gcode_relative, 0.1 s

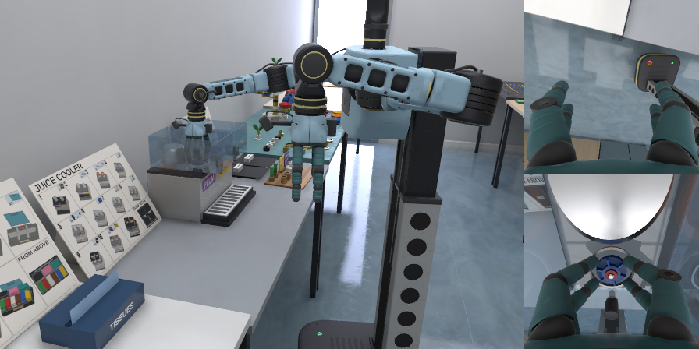R 591 -139 205, -1 3 -100, -19 -98 -3, 31, tips 19 -24 130, 19 23 130, -19 25 130, -19 -27 130. L 235 528 377, 0 0 -100, 0 -100 0, 112, tips 19 66 131, 19 -66 131, -19 -66 131, -19 66 131. Base. Camera 259 1354 677, 7 -94 -33, -100 -8 2

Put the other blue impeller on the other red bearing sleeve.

T1 G91 G1 X-0.5 Y0.0 Z1.1 A0.0 B0.0 C0.0 S35.6
